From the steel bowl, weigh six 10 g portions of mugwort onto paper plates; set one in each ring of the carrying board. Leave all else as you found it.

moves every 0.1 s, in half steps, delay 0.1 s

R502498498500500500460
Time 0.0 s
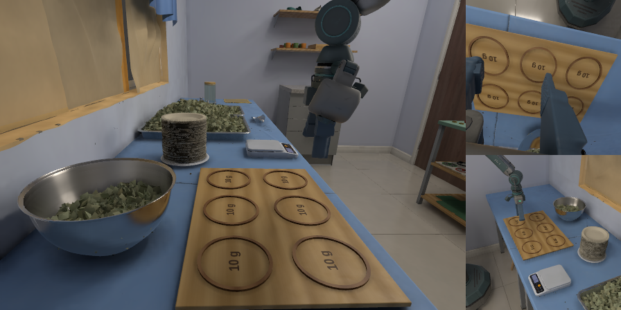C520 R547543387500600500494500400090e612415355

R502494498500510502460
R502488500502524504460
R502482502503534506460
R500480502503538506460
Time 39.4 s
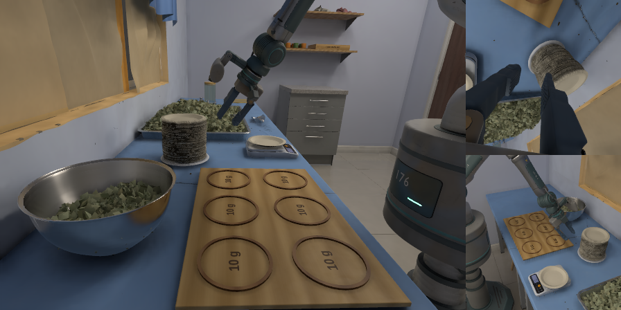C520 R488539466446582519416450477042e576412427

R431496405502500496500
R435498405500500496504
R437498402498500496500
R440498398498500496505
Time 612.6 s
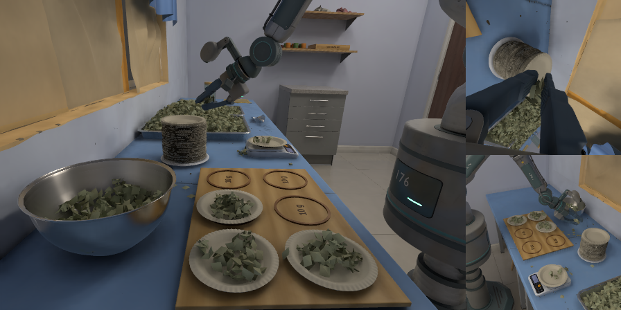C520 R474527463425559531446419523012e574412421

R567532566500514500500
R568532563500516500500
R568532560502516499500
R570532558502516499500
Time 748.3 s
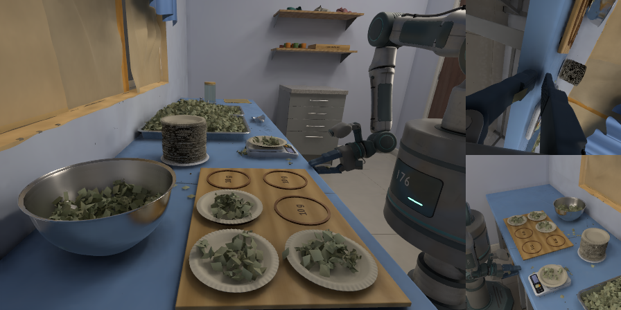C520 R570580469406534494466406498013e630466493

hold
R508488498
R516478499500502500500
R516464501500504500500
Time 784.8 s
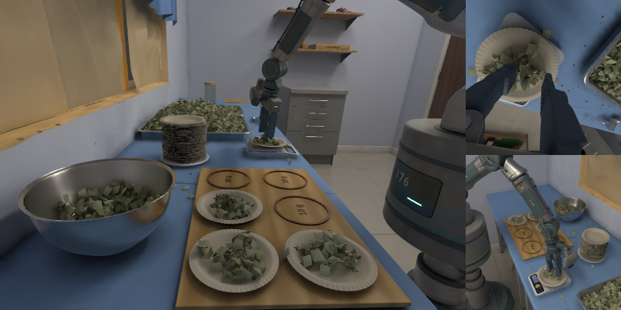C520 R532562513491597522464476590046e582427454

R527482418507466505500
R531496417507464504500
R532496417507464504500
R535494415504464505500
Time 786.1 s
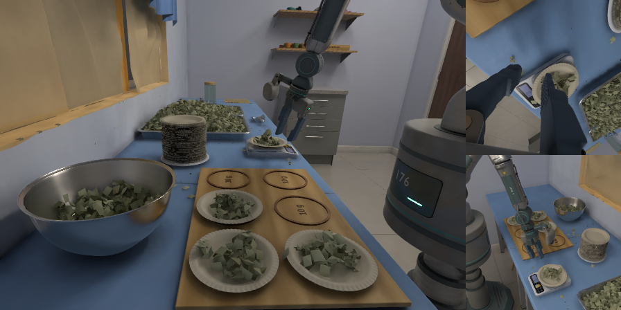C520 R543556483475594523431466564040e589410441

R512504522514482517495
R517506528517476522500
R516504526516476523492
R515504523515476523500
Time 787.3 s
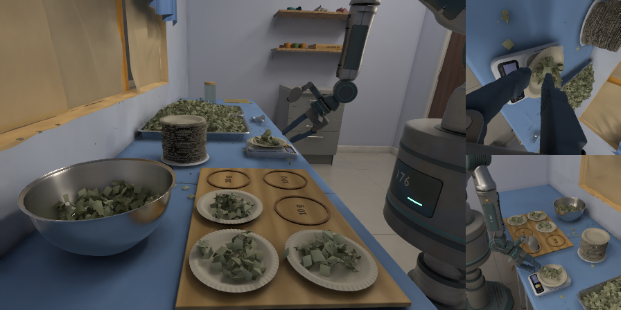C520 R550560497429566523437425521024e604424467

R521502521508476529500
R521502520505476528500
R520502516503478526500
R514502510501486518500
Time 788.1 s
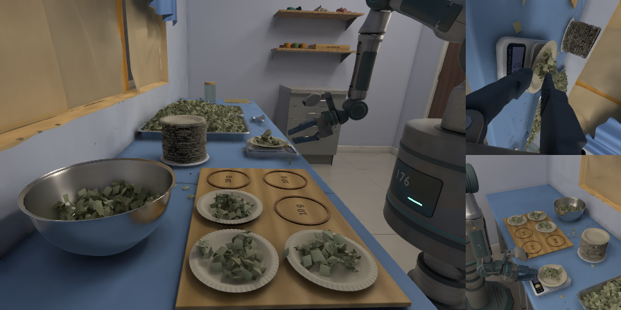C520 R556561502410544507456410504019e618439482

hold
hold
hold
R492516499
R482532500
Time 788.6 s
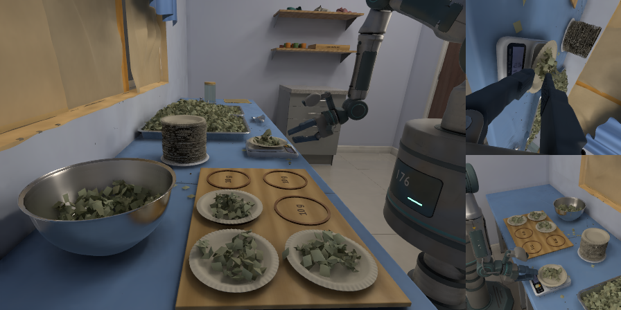C520 R556561503410544507456410504018e619439482

R474532500
R472514503
R472502503
R474496500
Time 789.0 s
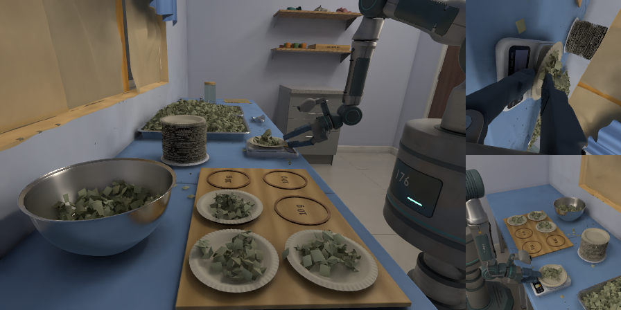C520 R551566503410544507456410504018e614445484

R484490499
R492484499
R496482498
R496484498
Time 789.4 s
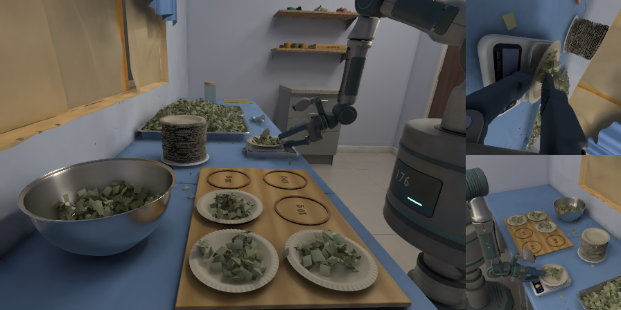C520 R547565503410544507456410504018e611444482

R496490498
hold
hold
R502498500500500500483
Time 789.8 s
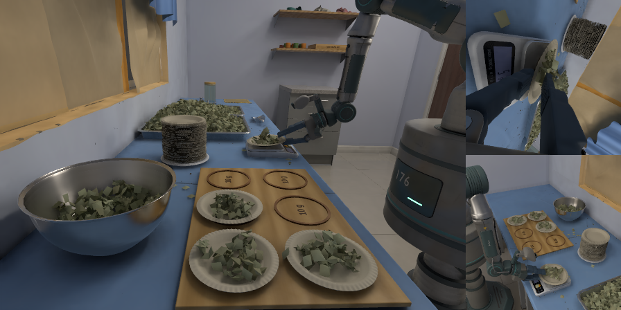C520 R546564503410544507456410504018e611443482

hold
hold
hold
hold
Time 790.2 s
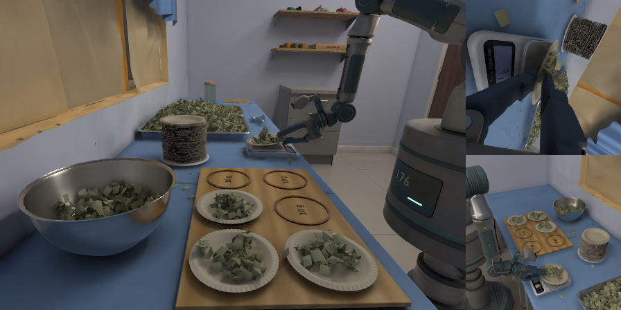C520 R546564504410544507456410504003e611443482

hold
hold
hold
R504482498501500512500
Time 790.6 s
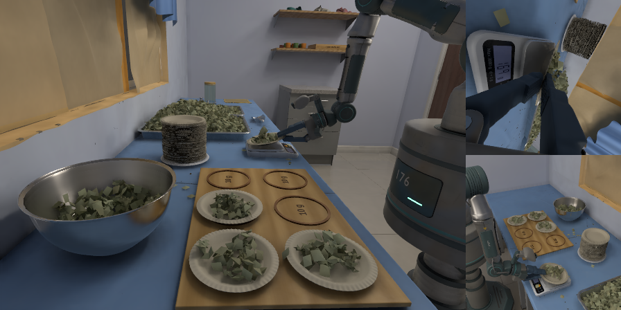C520 R546564504410543507457410504003e611443482

R504468498502500526500
R506460497503500534500
R504460498503500534500
R504472498502500524500
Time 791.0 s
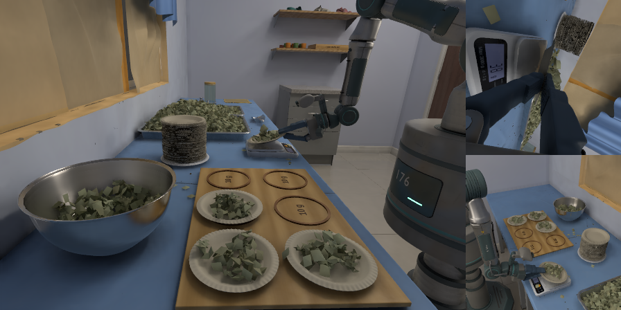C520 R546559504405531508469405503002e613446484

hold
hold
hold
hold
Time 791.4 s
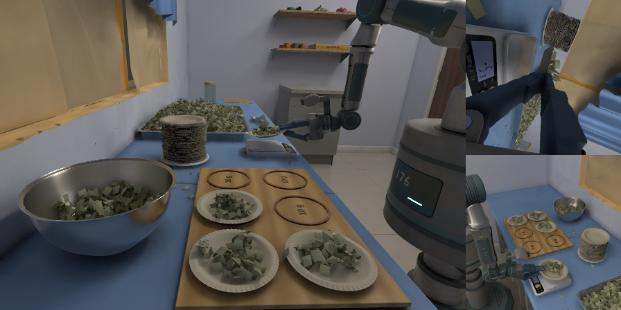C520 R546556503403521508479402502002e614449485

hold
R499486466501496508500
R496478432502490516500
R490478409502484518500
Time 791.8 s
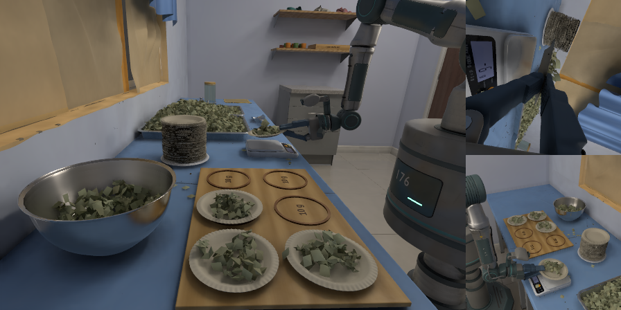C520 R546555502402520507481402502002e614449485

R485482405501478514500
R480490399500472510500
R476496394500468506500
R477504391500464504500
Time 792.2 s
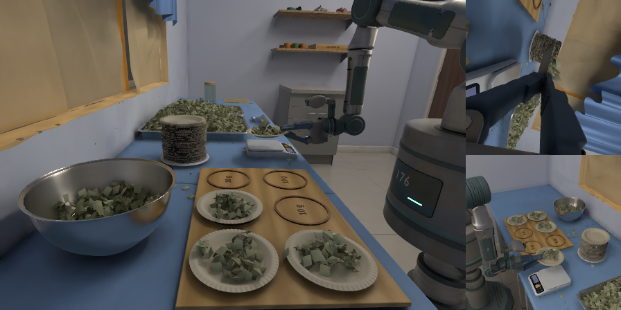C520 R543552483401510494490401499002e609451485

R479504387498462502500
R484506386500462500500
R489504387500462500500
R496506386500462500500
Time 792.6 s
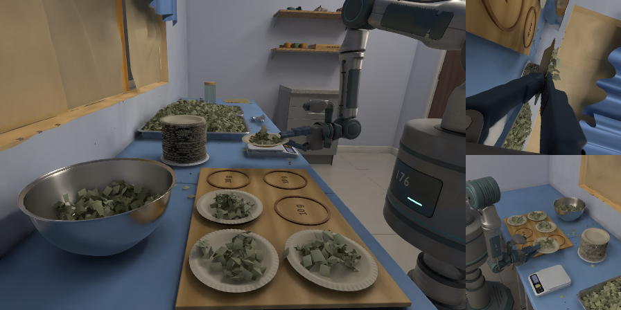C520 R539554461405509471492400498002e601454483

R502506386500460500500
R507506385500460500500
R512506387500460500500
R519508389500460500500
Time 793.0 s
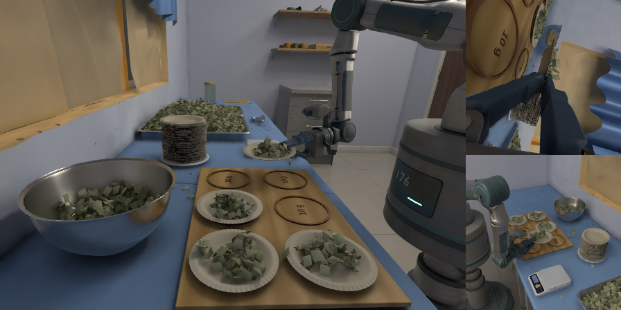C520 R539555439416509447492400495002e592455479

R524508390500458500500
R531506393500458500500
R535506399500458500500
R541506403500460500500
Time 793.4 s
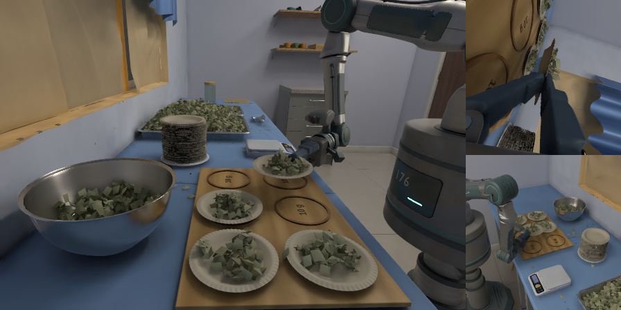C520 R543557417433509426494400493002e582458473

R543506412500462500500
R531504442500474500500
hold
hold
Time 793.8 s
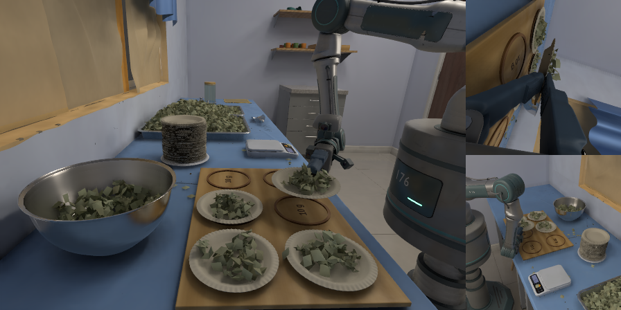C520 R550559401453509412496400492002e574460467

hold
hold
R501498497
hold
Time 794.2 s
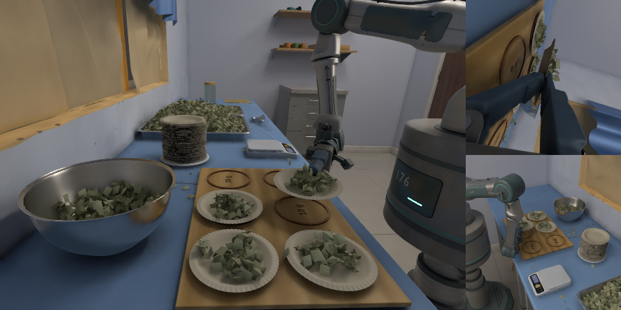C520 R551559401454509412496400492002e573460467

R500498496
hold
hold
R502498499
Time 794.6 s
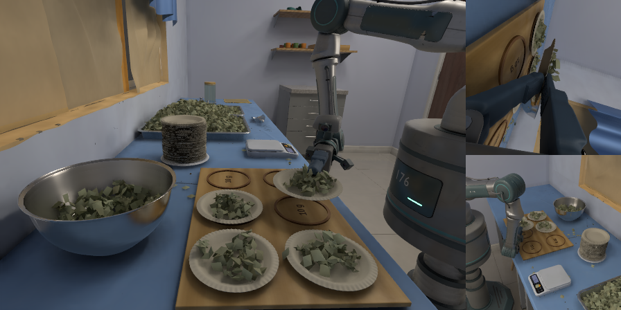C520 R550559400454509412496400492002e573460467

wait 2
R498524492514500492500
R493548488525500487500
R495554487523500488500
R498540492516500492510
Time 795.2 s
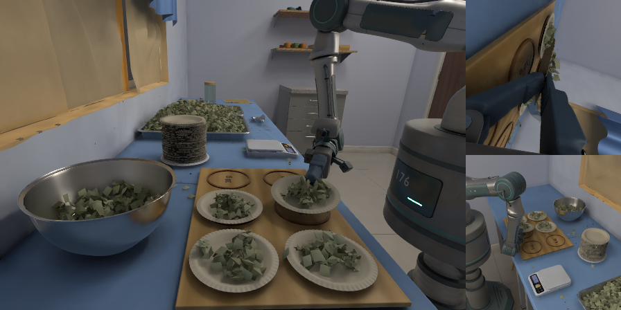C520 R549565399455520413490402482002e571459465

R501518497518500491506
R502500499526500489516
R501490497531500486500
R501490493532500483515
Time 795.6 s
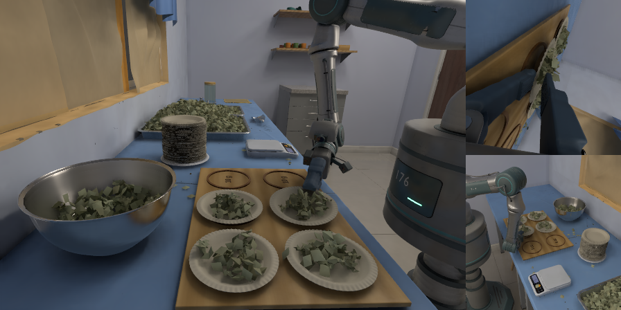C520 R549569398456535417484406469012e570454462

R498492492532500483500
R497494490532500483504
R497500490532500483500
R499504489530500484500
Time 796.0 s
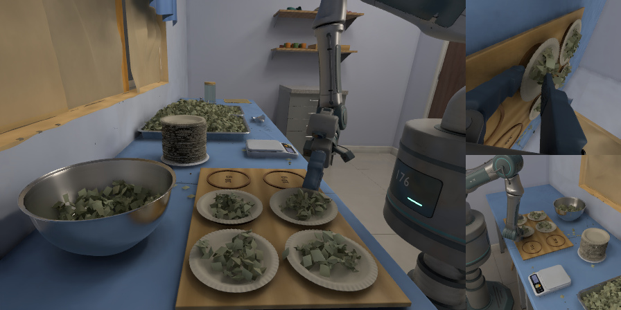C520 R548568397462557427474418450034e569438450

R499502494519500490500
R502500499
R507500512
R514500522
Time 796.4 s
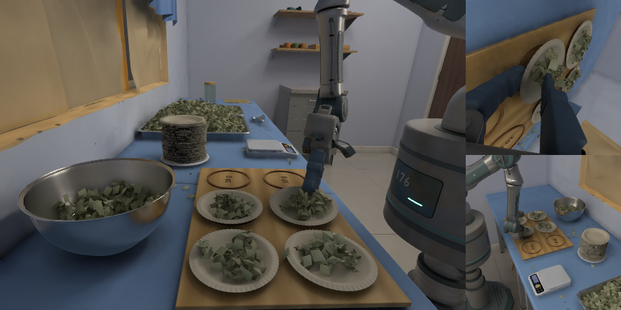C520 R548569396466567434469426441034e568431442

R518500529
R520492528
R517456527
R515422524
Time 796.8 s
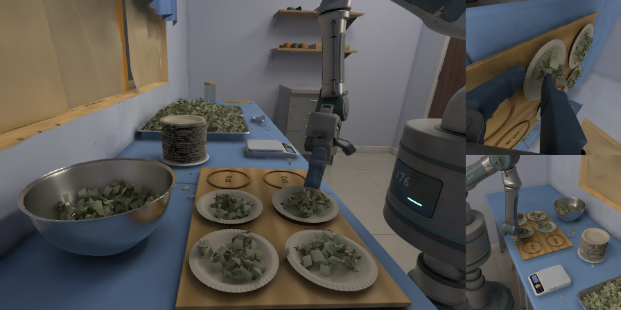C520 R551568402465567434469425441034e571431447

R510432515
R506470503
hold
hold
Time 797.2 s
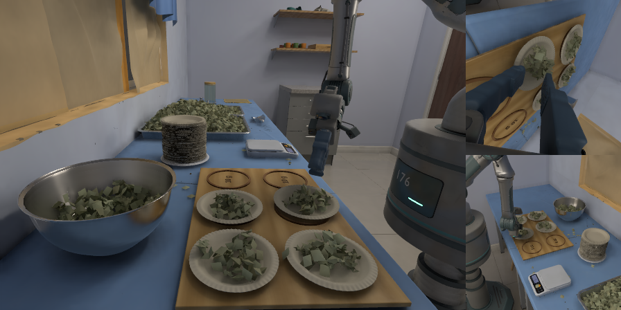C520 R553558405465567434469426441034e580420445

hold
hold
R517528516500506500477
R531558533500512500466
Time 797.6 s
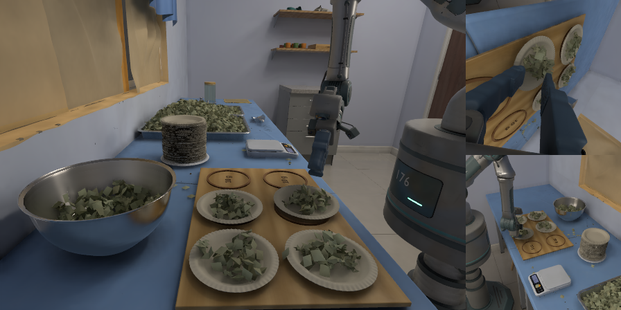C520 R553558405465567434469426441034e579420445

R535572538500514500500
R526562524500510500500
R514552508
R504542500
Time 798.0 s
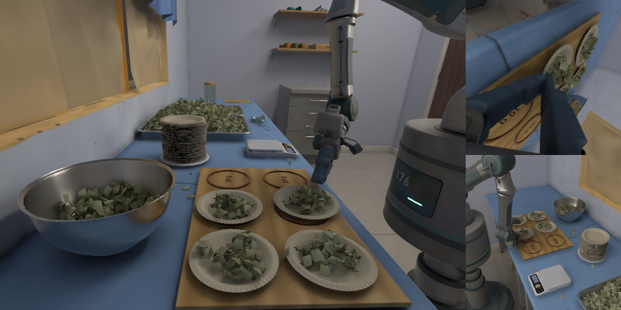C520 R558572411460566437464425444000e579433458

R497524492
R494508487
R491498482
R491496482
